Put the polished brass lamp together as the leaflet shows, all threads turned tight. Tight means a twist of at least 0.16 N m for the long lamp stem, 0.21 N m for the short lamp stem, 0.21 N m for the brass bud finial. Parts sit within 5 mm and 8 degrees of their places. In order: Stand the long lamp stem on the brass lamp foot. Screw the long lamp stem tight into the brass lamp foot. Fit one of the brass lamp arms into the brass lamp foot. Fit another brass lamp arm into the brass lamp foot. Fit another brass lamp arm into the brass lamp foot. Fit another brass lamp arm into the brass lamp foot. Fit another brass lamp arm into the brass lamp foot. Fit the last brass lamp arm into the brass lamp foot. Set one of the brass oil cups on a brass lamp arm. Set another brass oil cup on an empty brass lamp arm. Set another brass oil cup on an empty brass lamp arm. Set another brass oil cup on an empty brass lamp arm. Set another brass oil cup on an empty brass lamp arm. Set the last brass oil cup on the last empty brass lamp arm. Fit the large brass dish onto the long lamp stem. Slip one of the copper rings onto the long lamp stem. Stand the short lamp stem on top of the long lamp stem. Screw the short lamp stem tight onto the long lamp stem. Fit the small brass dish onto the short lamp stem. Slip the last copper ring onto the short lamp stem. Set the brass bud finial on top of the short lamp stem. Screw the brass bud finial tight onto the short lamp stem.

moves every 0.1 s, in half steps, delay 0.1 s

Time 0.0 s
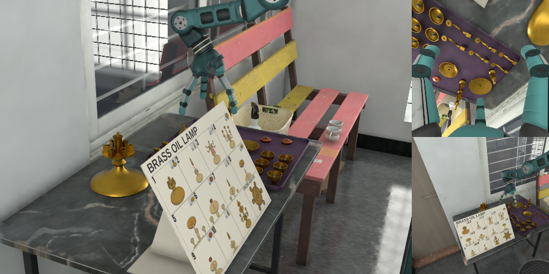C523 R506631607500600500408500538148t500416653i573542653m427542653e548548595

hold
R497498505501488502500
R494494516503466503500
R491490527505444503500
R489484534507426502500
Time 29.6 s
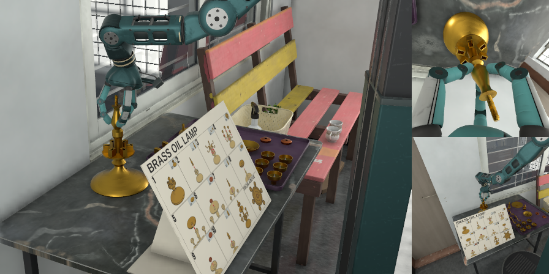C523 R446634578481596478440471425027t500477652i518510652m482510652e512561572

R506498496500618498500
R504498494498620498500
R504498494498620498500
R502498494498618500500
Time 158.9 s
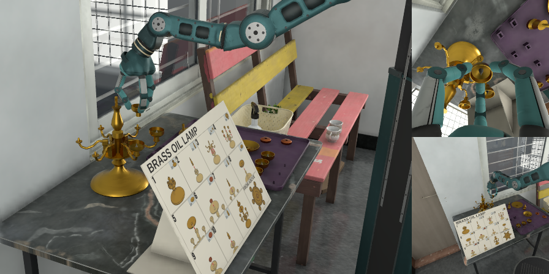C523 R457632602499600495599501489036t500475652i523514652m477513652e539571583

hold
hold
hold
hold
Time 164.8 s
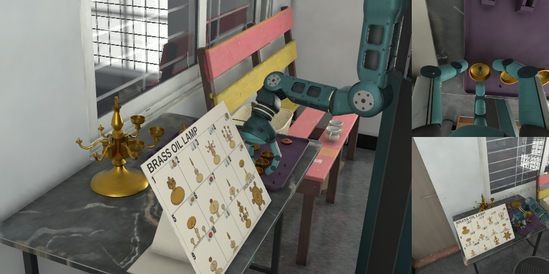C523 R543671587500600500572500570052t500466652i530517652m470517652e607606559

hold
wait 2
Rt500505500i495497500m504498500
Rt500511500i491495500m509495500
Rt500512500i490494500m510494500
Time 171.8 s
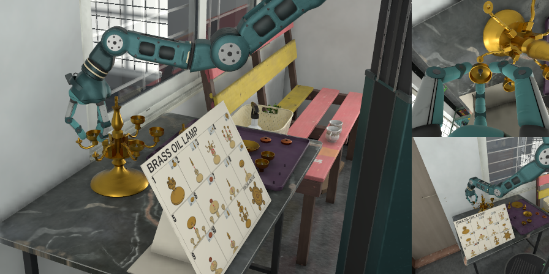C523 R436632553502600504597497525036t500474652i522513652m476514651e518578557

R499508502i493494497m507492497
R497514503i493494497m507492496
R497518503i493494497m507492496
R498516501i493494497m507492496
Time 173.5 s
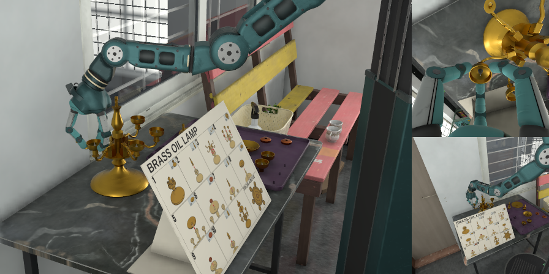C523 R436640554502600504597497525036t500474652i522513652m477514651e518578558

Ri493494497m507491497
Ri493494497m507491497
Ri493494497m507491496
Ri493494497m507491496
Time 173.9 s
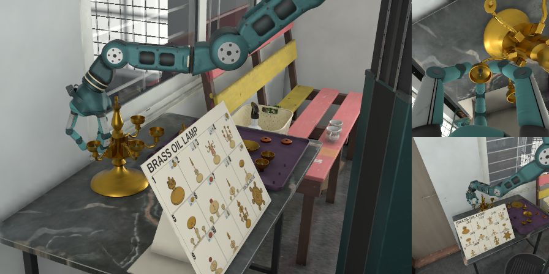C523 R436640554502600504597497525036t500474652i522513652m477514652e518578558

Rt500506498i495495498m506493497
Rt500502499i498498499m502497499
R500500500500502500500t500499500i501500500m499500500
Rt500499500m499501500
Rt500498500i502501500m498501500
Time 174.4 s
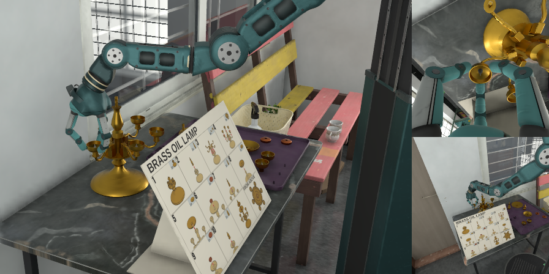C523 R436641554502600504597497524039t500473652i524514652m476514652e518578558

R500500500500502500500t500498500i502501500m498501500
R500496500t500495500i504502500m496502500
R500480500500500500500i504502500
R504462501502496501500t500496500i504502500
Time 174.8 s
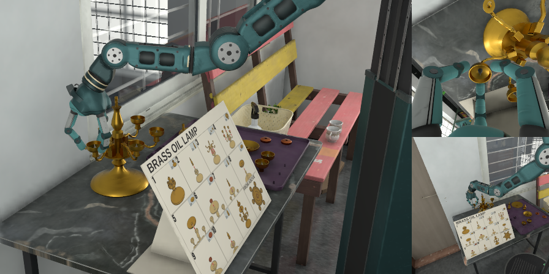C523 R436640554502600504597497523046t500469652i526515652m473516652e518578557

R529440507509482498500
R562430514515466492500m499501501
R593444530508458488500
R611468548498456485500
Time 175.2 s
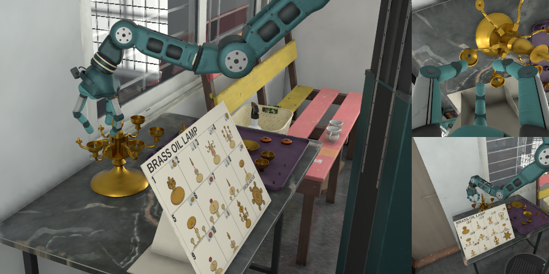C523 R444627556503599511592493539051t500466652i529517652m471517652e522582558

R616498560489456486500
R614520565484458489500
R614534567484462491500
R612540565485464494500
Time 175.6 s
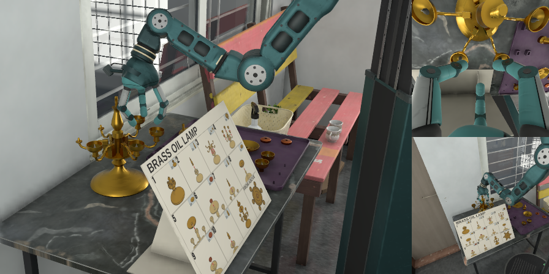C523 R469627569507600505575491566052t500466652i529517652m470517653e536593566

R613544563487468496500
R613548561490472499500
R614552559492478500500
R613554556493484502500
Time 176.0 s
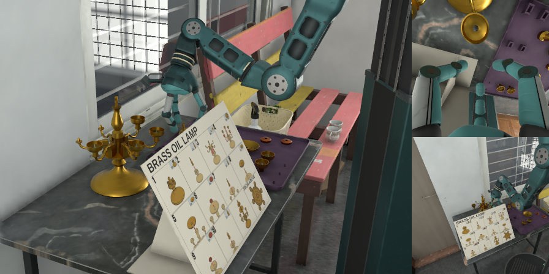C523 R493637582507600499558497582052t500466652i529517652m470517653e553600571

R612556550495492503500
R613558546497498503500
R615560543501504504500
R614560536503510505500
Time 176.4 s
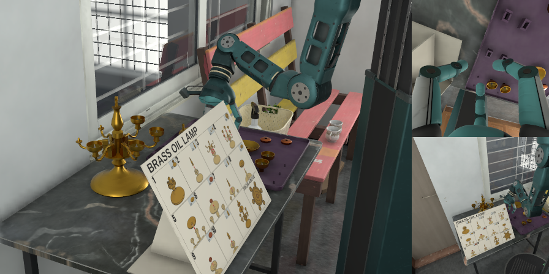C523 R517649593504600495554502584052t500466652i529517652m470517653e571605568

R616560532505512504500
R612558529506514502500
R594548522506514500500
R571534513507510498500
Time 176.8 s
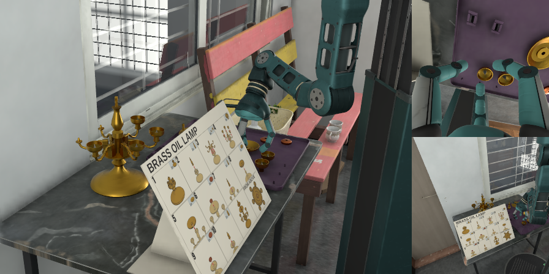C523 R541661600499600497561503579052t500466652i529517652m470517653e582606558

R539520508505506497500
hold
R501502502
hold
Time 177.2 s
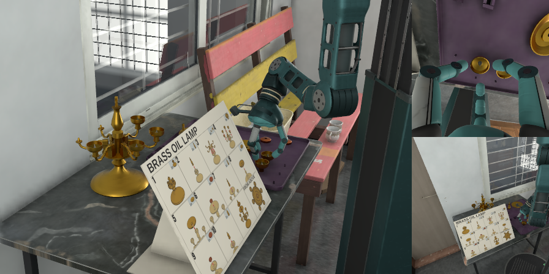C523 R548664601500600500564500577052t500466652i529517652m470517653e583605553

hold
hold
R501508498
R501518498
R499528498
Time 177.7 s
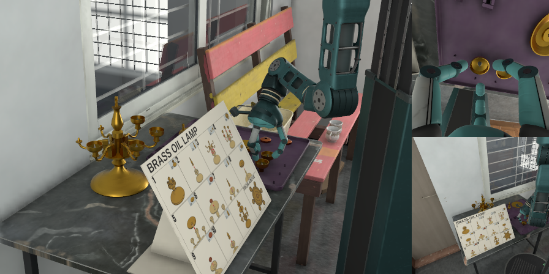C523 R549666601500600500564500577052t500466652i529517652m470517653e584605553

R498530499
R500526500
R500520500
hold
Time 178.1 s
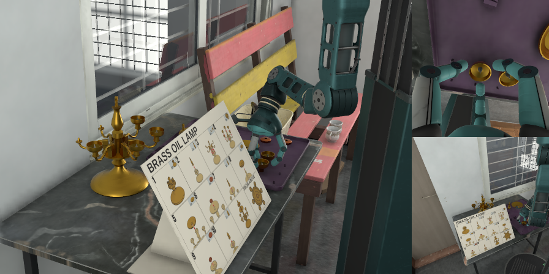C523 R548672601500600500564500577052t500466652i529517652m470517653e583606553

R500502500
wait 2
Rt500504501i496498501m505497500
Rt500510501i491495501m510494500
Rt500511500i490494500m511494499
